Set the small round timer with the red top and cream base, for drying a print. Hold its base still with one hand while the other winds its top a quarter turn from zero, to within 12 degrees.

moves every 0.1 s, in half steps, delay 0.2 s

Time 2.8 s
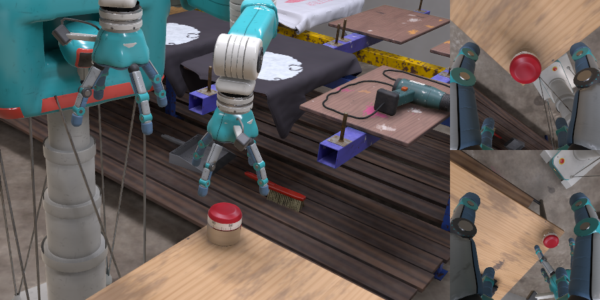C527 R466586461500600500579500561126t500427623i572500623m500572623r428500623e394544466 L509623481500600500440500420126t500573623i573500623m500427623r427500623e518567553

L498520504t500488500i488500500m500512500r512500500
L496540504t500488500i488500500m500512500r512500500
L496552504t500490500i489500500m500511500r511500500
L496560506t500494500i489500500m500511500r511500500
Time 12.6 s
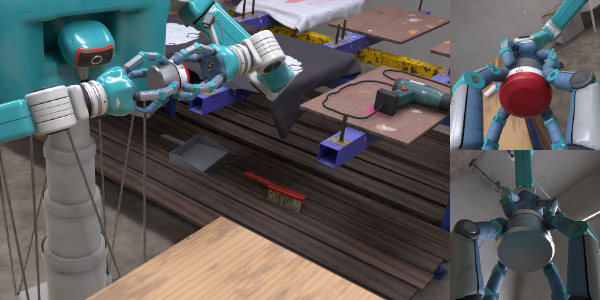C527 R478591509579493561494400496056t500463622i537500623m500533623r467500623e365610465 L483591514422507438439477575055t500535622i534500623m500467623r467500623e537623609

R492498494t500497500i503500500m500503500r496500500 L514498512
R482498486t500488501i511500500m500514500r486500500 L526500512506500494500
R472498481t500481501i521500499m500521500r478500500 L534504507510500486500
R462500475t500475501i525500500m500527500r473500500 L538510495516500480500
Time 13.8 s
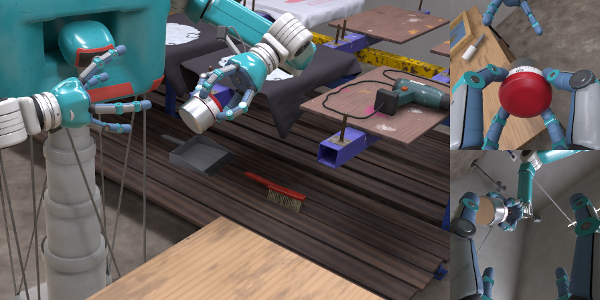C527 R461593495579493561495400496126t500427623i572500623m500572623r428500623e349612469 L499603506433552448431480569055t500535622i534500623m500467623r467500623e546604601

L511530466521500472500
L511530466521500472500
L511532466521498472500
L509534468521498472500
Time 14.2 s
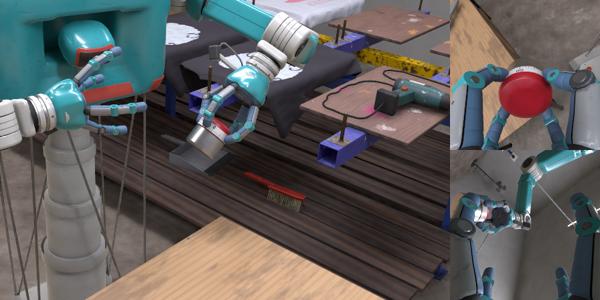C527 R460593494579493561494400496126t500428623i572500623m500572623r428500623e347612469 L502611499446573459427484566055t500535622i534500623m500467623r467500623e545595590

L507536470521500472500
L505536470521500472500
L505538470521500472500
L506540474521500472500
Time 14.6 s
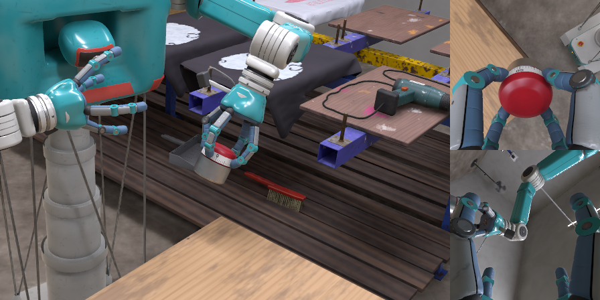C527 R460593494579493561494400496126t500428623i572500623m500572623r428500623e347612469 L505620492464589472424489564055t500535622i534500623m500467623r467500623e540588577

L504540476521500472500
L502538480521500472500
L502538482520500474500
L502542484516500478500
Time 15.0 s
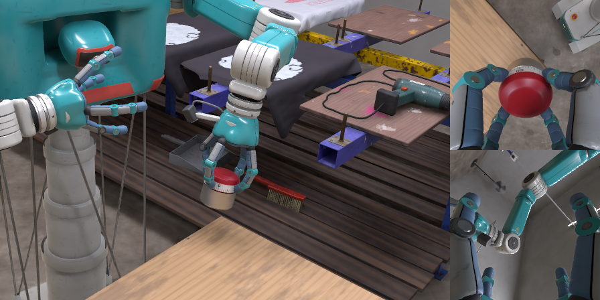C527 R460593494579493561494400496126t500428623i572500623m500572623r428500623e347612469 L507629486484598488422495563055t500535622i534500623m500467623r467500623e531583565

L502542488514500482500
L500540494
L500534496502500496500
L500526500
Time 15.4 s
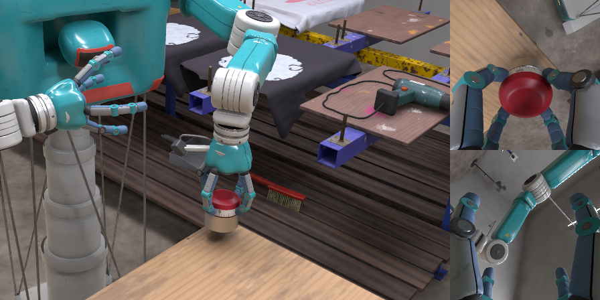C527 R460593494579493561494400496126t500428623i572500623m500572623r428500623e347612469 L508639483499600499422500562055t500535622i534500623m500467623r467500623e520582555

L498514500500500498500
hold
hold
L500498502
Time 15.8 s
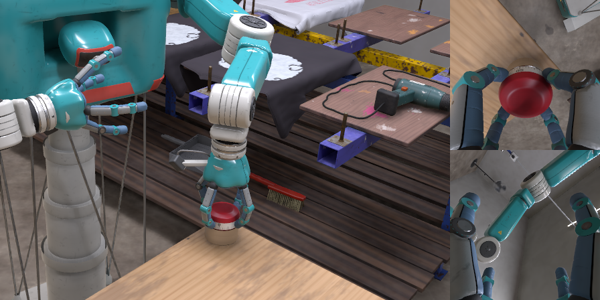C527 R460593494579493561494400496126t500428623i572500623m500572623r428500623e347612469 L508645482501600500422501562055t500535622i534500623m500468623r467500623e517585554

hold
Lt500480493i465500484m499534484r534500484
Lt500493499i487500497m500513497r513500497
Lt500501500i501500500m500499500r499500500
L498496502t500502500i502500500m500498500r498500500
Lt500503500i503500500m500497500r497500500
L500492500t500504500i503500500m500497500r497500500
L500484500t500512501i512500500m500485500r487500500
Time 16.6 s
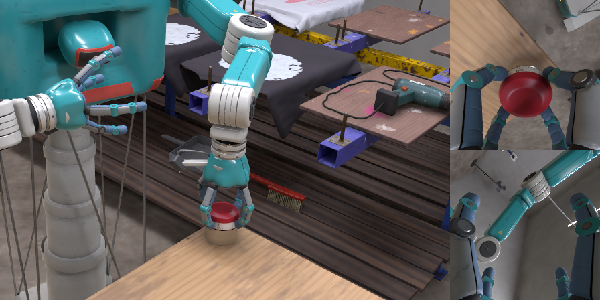C527 R460593494579493561494400496126t500428623i572500623m500572623r428500623e347612469 L508644482501600500422501562059t500538622i537500623m500465623r464500623e517585554

L498470502t500515501i516500500m500481500r482500500
L498458502m500484500r485500500
L500444500
L498436500
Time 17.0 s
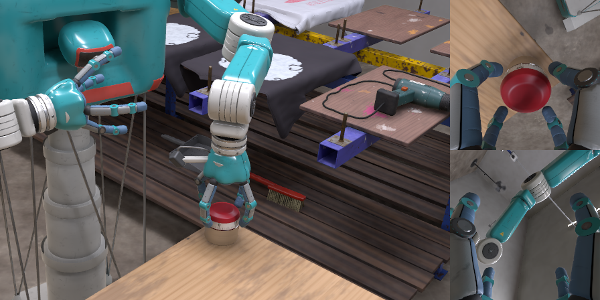C527 R460593494579493561494400496126t500428623i572500623m500572623r428500623e347612469 L508642482501600500422501562081t500548623i546500623m500454624r454500624e517583554

L498436502
L498444502
L500458502
L498474502
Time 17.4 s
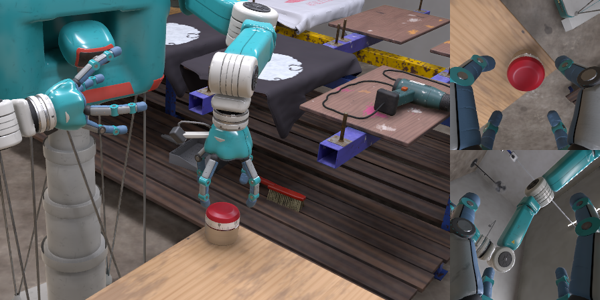C527 R460593494579493561494400496126t500428623i572500623m500572623r428500623e347612469 L508630482501600500422501562095t500554624i554500623m500446624r446500623e518577554

L498486502
hold
hold
hold
